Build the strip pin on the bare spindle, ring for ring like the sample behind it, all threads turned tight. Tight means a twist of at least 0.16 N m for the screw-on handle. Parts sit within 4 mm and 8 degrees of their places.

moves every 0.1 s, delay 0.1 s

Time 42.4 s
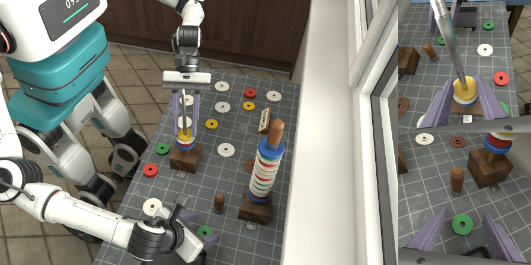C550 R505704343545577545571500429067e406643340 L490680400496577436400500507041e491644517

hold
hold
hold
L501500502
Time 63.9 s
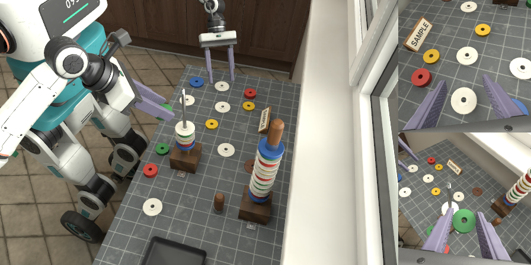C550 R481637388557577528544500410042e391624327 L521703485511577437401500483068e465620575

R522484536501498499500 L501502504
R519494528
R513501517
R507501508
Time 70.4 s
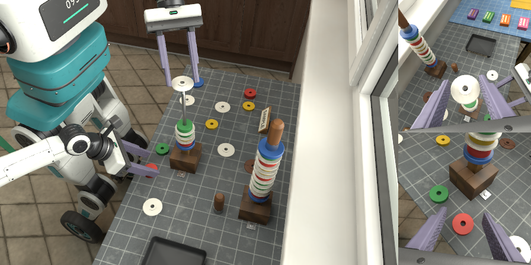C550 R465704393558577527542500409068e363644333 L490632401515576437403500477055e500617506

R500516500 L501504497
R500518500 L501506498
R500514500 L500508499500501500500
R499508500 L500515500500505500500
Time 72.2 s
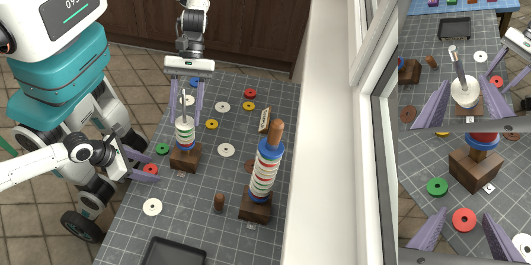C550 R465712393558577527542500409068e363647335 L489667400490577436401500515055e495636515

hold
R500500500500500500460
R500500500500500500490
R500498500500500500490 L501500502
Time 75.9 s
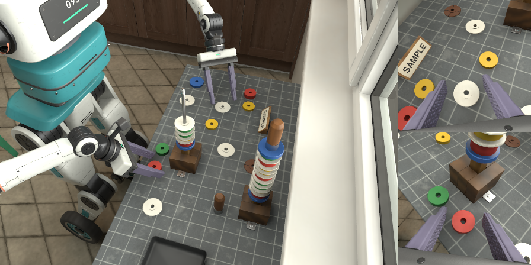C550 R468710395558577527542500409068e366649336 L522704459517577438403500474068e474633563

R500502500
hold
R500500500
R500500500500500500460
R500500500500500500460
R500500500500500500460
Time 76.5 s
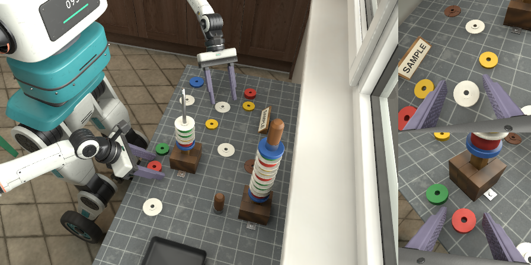C550 R468712395558577527542500409067e366650337 L522704459517577438403500474068e474633563

R500500500500500500460
R500500500500500500460
R500500500500500500490
R500497500500500500490
R500485500500500500490e503492495
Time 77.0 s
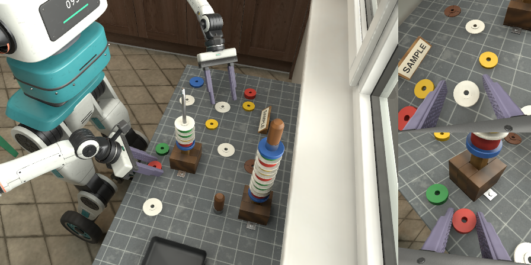C550 R468712395558577527542500409042e366650337 L522704459517577438403500474068e474633563

R501472501
R503460502500499500500
R505452503
R506449504500499500500
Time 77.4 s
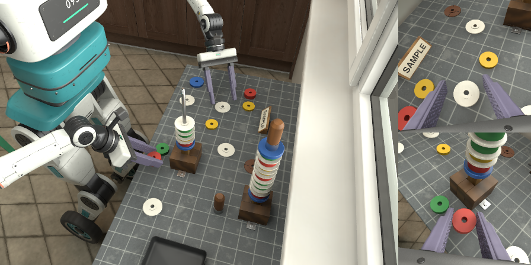C550 R469697396558577527543500410042e368646334 L522704459517577438403500474068e474633563

R507448505
R507448505500499500500
R507448505e526485494
R507449505500499500500
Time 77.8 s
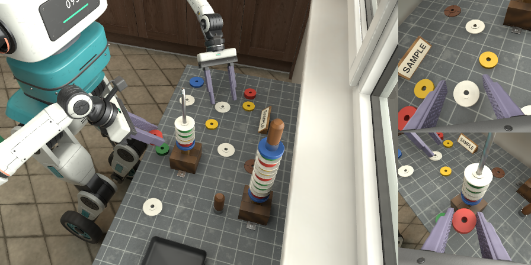C550 R472674398558577528544500410042e376642331 L522704459517577438403500474068e474633563

R507449505
R507449505501499500500
R508449506
R512450506500499500500
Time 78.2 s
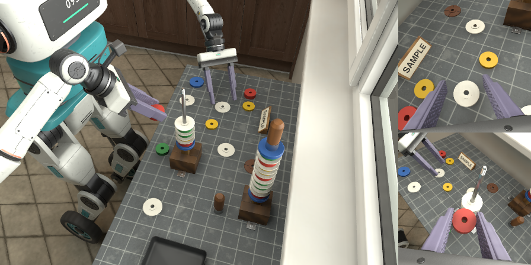C550 R475651400557577529545500411042e390634330 L522704459517577438403500474068e474633563

R517453506
R525464506
R530477505
R527491503
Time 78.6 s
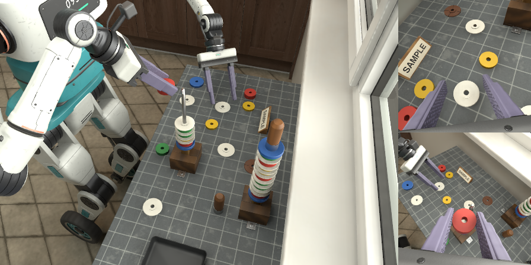C550 R484633403556577529546500411042e407625333 L521704459517577438403500474068e474633563

R520500500
R510502499
R503501500500500499500
hold
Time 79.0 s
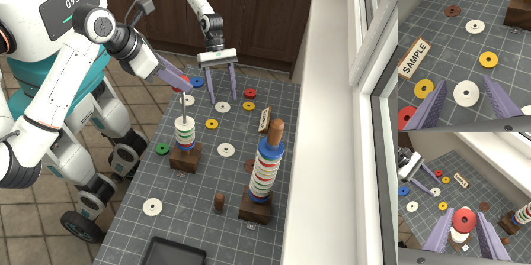C550 R491632403557577529546500411042e413624336 L522704459517577438403500474068e474633563

hold
R502501501 L500509501
R504503502 L500517501
R504506501 L500518500
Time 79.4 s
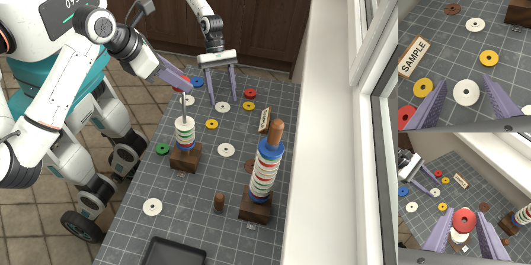C550 R491632403557577529546500411042e413624336 L521707459517577438403500474068e474633563

R501509500 L501514500
R499514500500497500500 L499508500
R499521500500493500500 L500503501
R500533500500491500500
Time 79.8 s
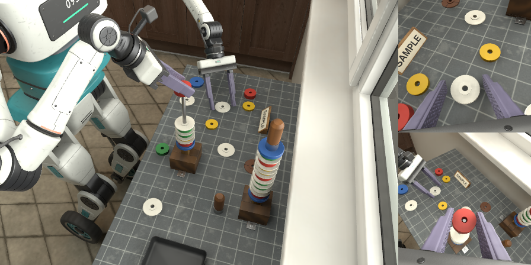C550 R492638403556577531549500413042e412626336 L521712459517577438403500474068e473636562

R500543501500490500500 L500500500
R500546501500490500500
R499544500500490500500
R499534500500491500500
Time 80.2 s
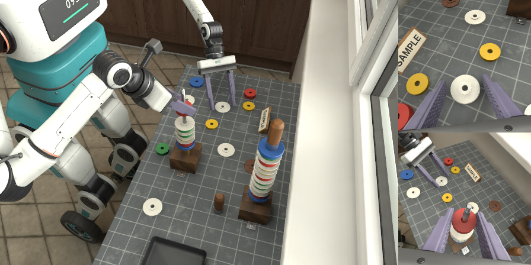C550 R492657404551577539562500421042e405635336 L521712459517577438403500474068e473636562

R499523501500493500500
R500512500500496500500
hold
hold
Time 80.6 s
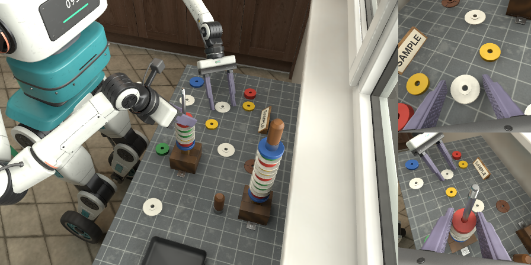C550 R492665404547577544569500427042e401640336 L521712459517577438403500474068e473636562

hold
R500499500500500500526 L500500500499500500460
L500500500499500500460
L500500500500500500460
L500500500500500500460
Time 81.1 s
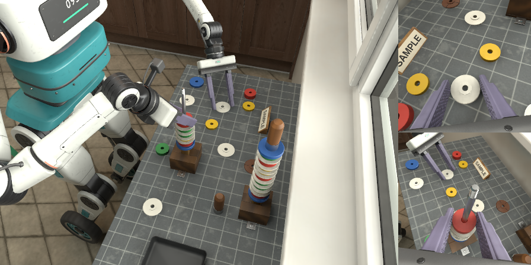C550 R492665404547577544569500427045e401640336 L522712459517576438403500474055e473636562

L500500500500500500490
L500500500500500500490
R495500496 L499494499500500500490
R487501488500501500500 L498482496
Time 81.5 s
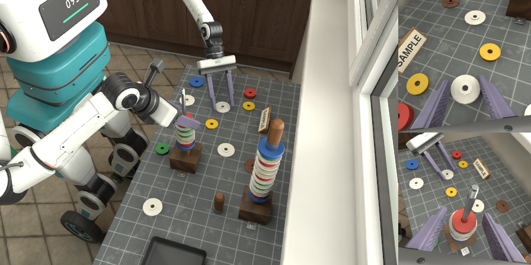C550 R491665404547577544569500427068e401640336 L521712459517576438403500474055e473636562

R479506480500502500500 L495470491
R474514475500503500500 L490462485
R474522472500505500500 L487459480
R478530471500507500500 L486459478500501500500
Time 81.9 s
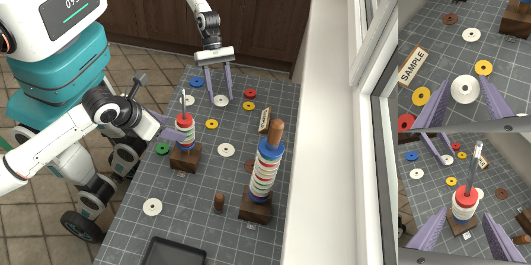C550 R482669394549576542565500424068e388639332 L518698454517576438404500474055e474633563

R483534470500508500500 L485459476
R487535469500508500500 L484459475500501500500e514497487
R490535468500508500500 L484460474e517496483
R491535467500507501500 L485461475500501501500
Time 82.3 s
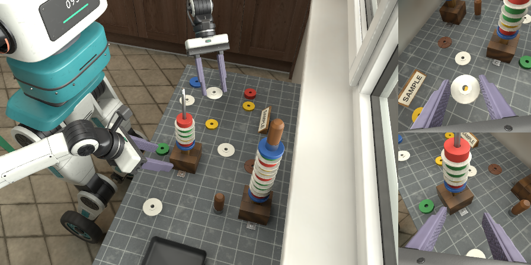C550 R474684381554576536556499417068e370637329 L511679444517576438403501475055e479631559

R491535468500507501500 L485460475
R491534470500508500500 L484459475500501500500
R491529474500507500500 L484459475
R493521480500505500500 L485459475500501500500
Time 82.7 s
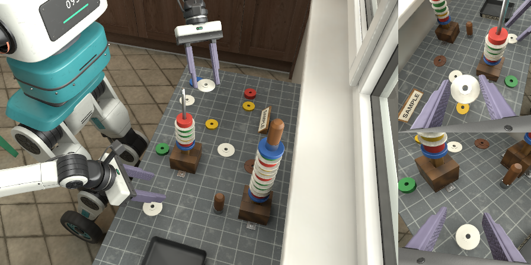C550 R470700367557576530546500411068e360635329 L504661433516577438403500476055e487630549

R497513488499503500500 L486460476
R499506495 L486460475499501500500
L485461473
L485463471
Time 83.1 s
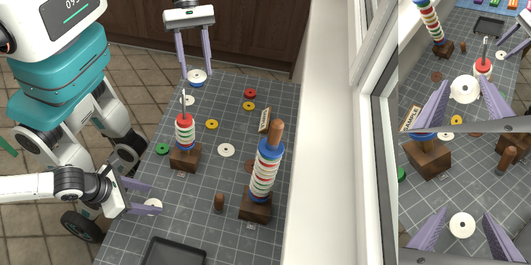C550 R469704363558577527543500410068e358635330 L498643422515576437403500477055e495625533

L486471467
L487482463
L490491466
L494499475
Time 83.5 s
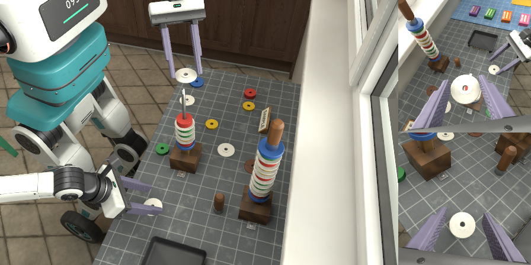C550 R469704362558577527543500410068e358635330 L491632406515577438403500477055e500617514

L497502485
hold
L500500499
hold
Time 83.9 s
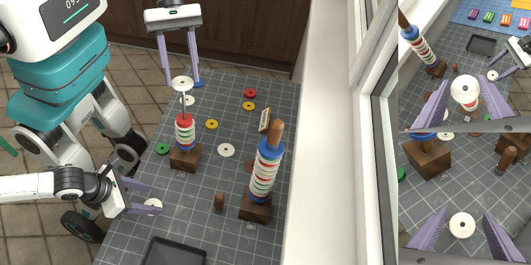C550 R469704363558577527543500410068e358635330 L490632401515576437403500477055e500617506

hold
L500502499
L501505497
L501507497
L500509499500501500500
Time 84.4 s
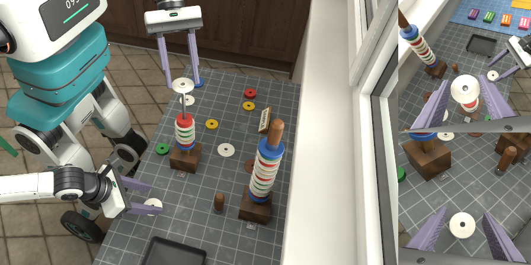C550 R469704363558577527543500410068e358635330 L490634400515576437403500477055e500617506

L500513500500505500500
L500518500500509500500
L499528500500512500500
L499537500500514500500
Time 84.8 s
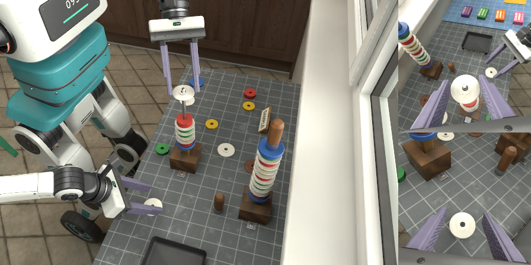C550 R469704363558577527543500410068e358635330 L490641400509576436401500487055e500621508

L499540500500514500500
L499538500500514500500
L499529500500512500500
L499519500500510500500
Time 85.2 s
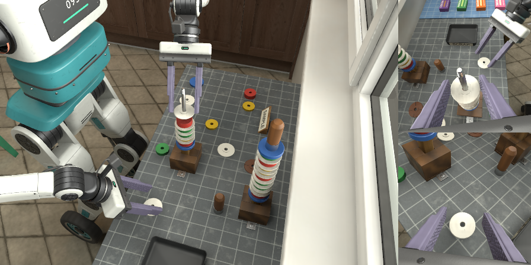C550 R469704363558577527543500410068e358635330 L490658400495576436400500508055e497631514

L499510500
L500503500
L500500500500500500500
hold
L500499500500500500513
hold
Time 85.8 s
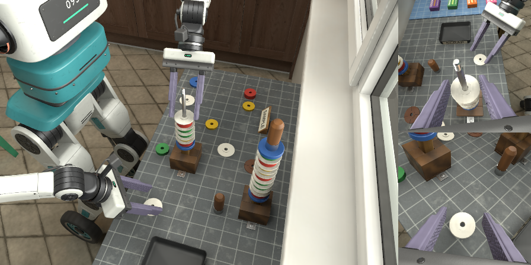C550 R469704363558577527543500410068e358635330 L489661400490576436401500515055e496633514

hold
L500500500
hold
hold
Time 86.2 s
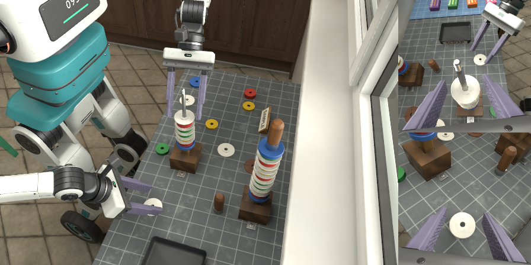C550 R469704363558577527543500410068e358635330 L489661400490576436401500515068e496633514

L501500502
L502501511
L503503523500499500500
L506511532500496500500
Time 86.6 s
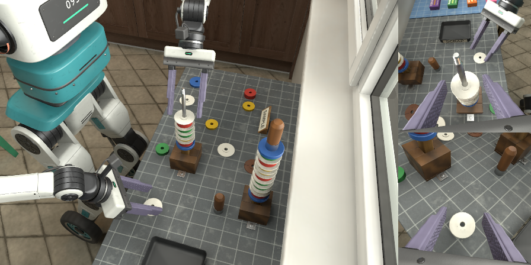C550 R469704362558577527543500410068e358635330 L490662403491576436401500515068e496633516

L508520536500494500500
L511529534500492500500
L513536529500490500500e485507535
L516538525500490500500
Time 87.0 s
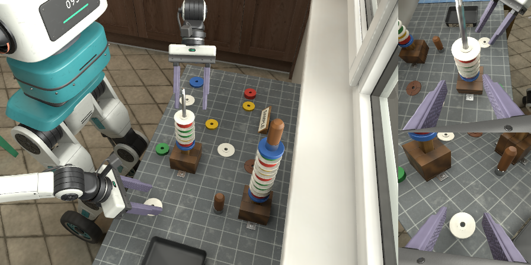C550 R469704363558577527543500410068e358635330 L494672418498576435400500504068e492636533

L520538524500490501500
L521539523501489501500
L521538522501489500500
L520537521500490499500
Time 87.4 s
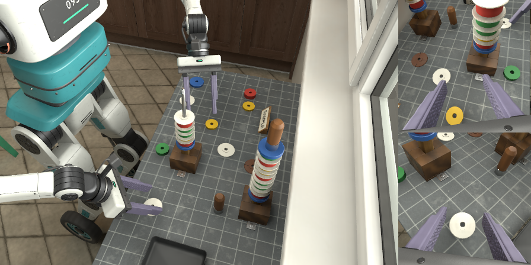C550 R469704363558577527543500410068e358635330 L503689429507577436401500488068e485639545

L518535520500491500500
L514527516500492500500
L510518512500494500500
L506509506
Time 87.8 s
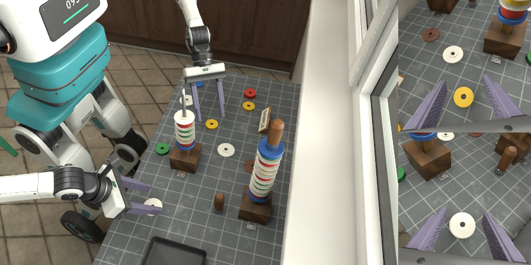C550 R469704363558577527543500410068e358635330 L510703437516576437403500475068e480643550

L502503501
hold
hold
L500508501
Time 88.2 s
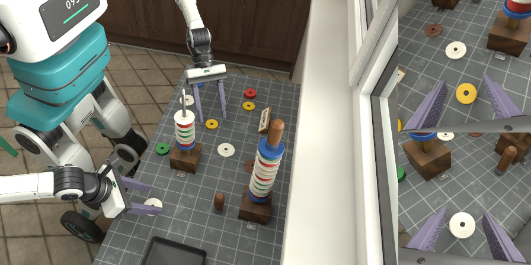C550 R469704363558577527543500410068e358635330 L511704437516576438403500474068e479643551

L500516502500500499500
L499517501
L499513501
L500507501
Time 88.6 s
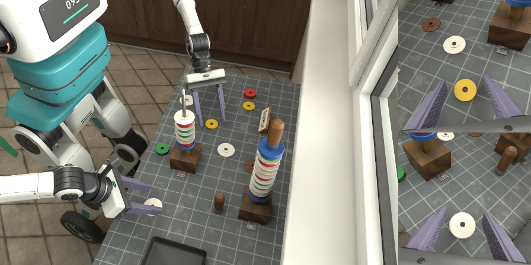C550 R469704363558577527543500410068e358635330 L511710438517576438403500474068e478645551

L500503500
hold
hold
L500499500500500500460
L500499500500500500460
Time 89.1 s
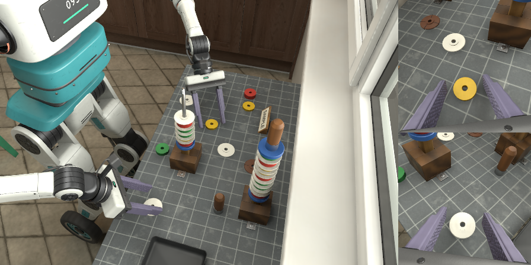C550 R469704363558577527543500410068e358635330 L511712438517576438403500474068e477646550

L500500500500500500460
L500500500500500500460
L500500500500500500460
L500500500500500500490
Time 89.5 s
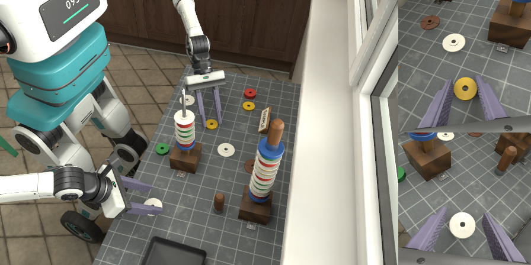C550 R469704363558577527543500410068e358635330 L511711438517576438403500474042e477646550

L500498500500500500490
L499486499500500500490
L498472496
L495460492e510486498
L492452488
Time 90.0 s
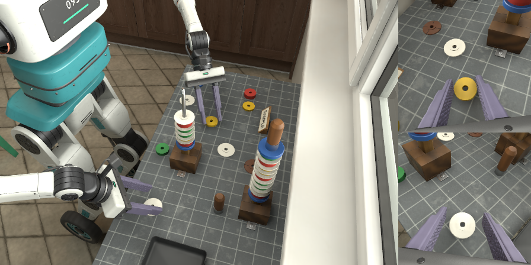C550 R469704363558577527543500410068e358635330 L511705437517576438403500474042e478644551

L489449485501501501500
L488449482
L488450482
L487450482
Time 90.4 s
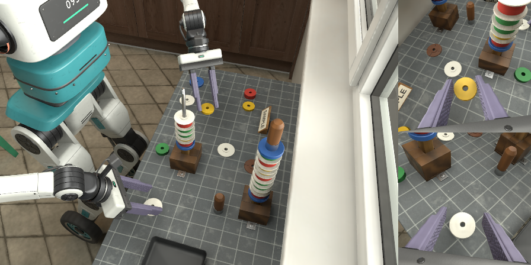C550 R469704363558577527543500410068e358635330 L506683431516577438403500474042e484639547

L487450483499501500500
L487450483
L488450483500501500500
L488451482
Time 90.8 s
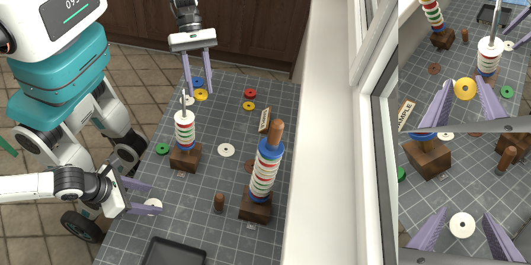C550 R469704363558577527543500410068e358635330 L500660423516576438403500475042e492633536

L487452480500501500500
L487454477e514473463
L487463470e511474459
L488474465
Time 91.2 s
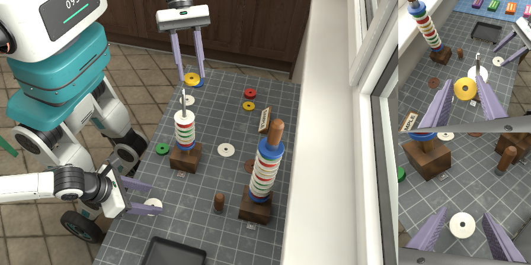C550 R469704363558577527543499410068e358635330 L495639414515577438403500476042e499623521

R500500500 L491488469499501500500
L494498477
L498501488499500500500
hold
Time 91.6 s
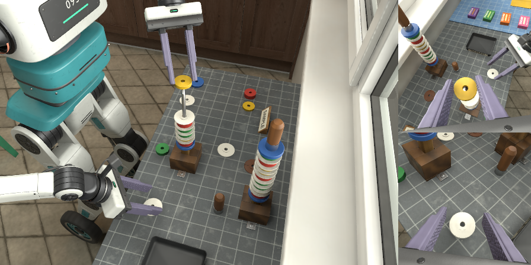C550 R469704363558577527543500410068e358635330 L490632401515577438403500477042e500617506

hold
hold
L500502499
L501504499
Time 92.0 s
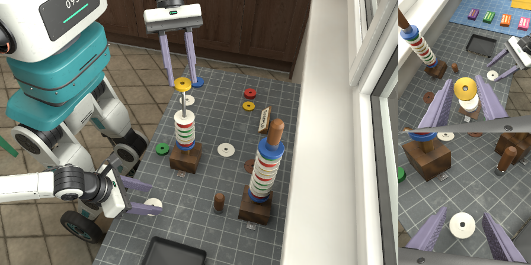C550 R469704363558577527543500410068e358635330 L490632400515576437403500477042e500617505

L501507499
L501509500
L500512500500504500500
L499517500500508500500
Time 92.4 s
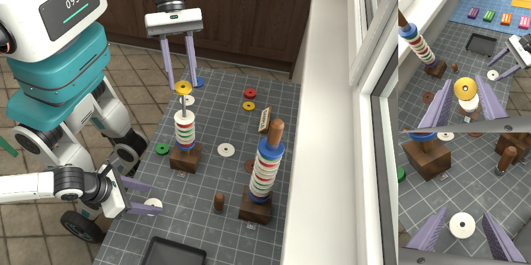C550 R469704363558577527543500410068e358635330 L490635400515577437403500477042e500619506

L499526500500511500500
L499533500500514500500
L499537500500515500500
L499535500500514500500
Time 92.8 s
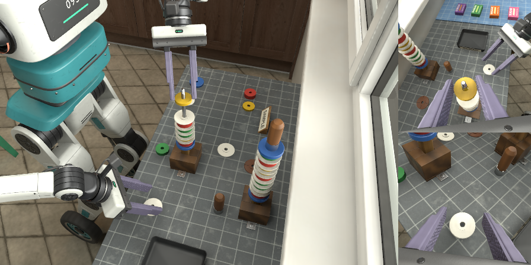C550 R469704363558577527543500410068e358635330 L490646400504577436400500494042e499626510

L499527500500511500500
L500518500500508500500
L500509501500505500500
hold
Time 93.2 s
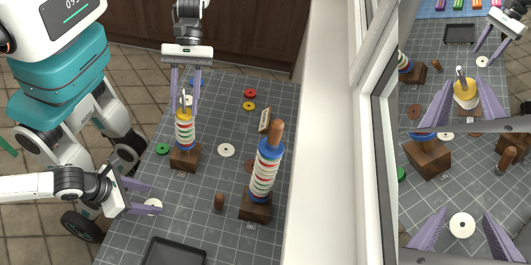C550 R469704363558577527543500410068e358635330 L490658400493577436401500511042e497633514

L500501500
hold
L500501500500500500525
hold
hold
